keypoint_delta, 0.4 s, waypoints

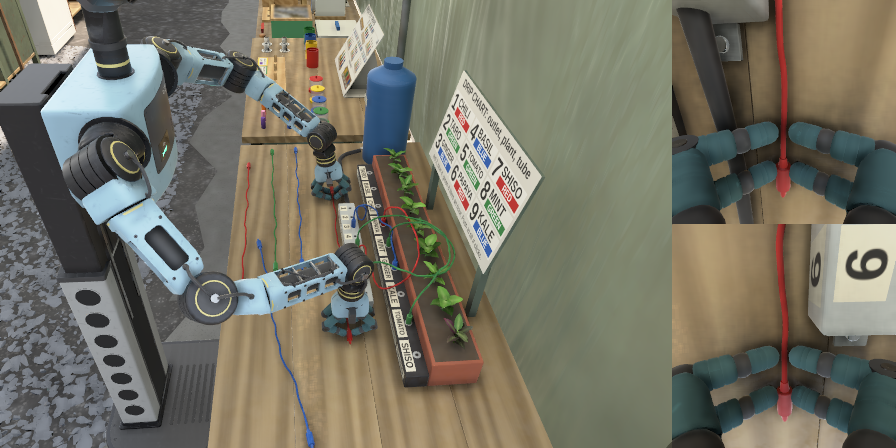R 59 934 744, 0 100 1, 100 0 8, 6, tips 19 -11 109, 19 12 109, -19 13 109, -19 -12 109. L 22 932 1266, 17 99 -1, -98 17 -8, 7, tips 19 11 109, 19 -12 109, -19 -13 110, -19 12 108. Base. Camera 926, 2 63 77, 100 -3 0

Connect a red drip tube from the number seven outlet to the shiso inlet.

R501503500505500501492500500t500507500i500494500m500501500r500498500 L501502500506499500493501499t500492500i500508500m500500499r500501501 B500500500
